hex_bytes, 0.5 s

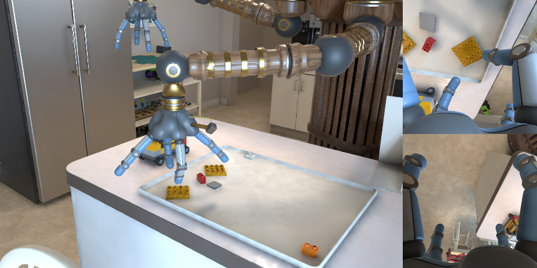R -256 206 1682, 0 100 0, 37 0 -93, 195, tips 0 -110 179, 109 0 179, 0 109 179, -109 0 179. L -70 448 926, -1 100 3, 30 3 -95, 69, tips 0 45 177, 146 0 158, 0 -44 177, -146 0 157. Base. Camera 1439, 0 35 94, 100 -1 0

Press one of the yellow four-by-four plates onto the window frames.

80080080080080080000080080080080080080080080080080080080085B8138147A980CAF8A51800800800800800800800800800800800800800800800
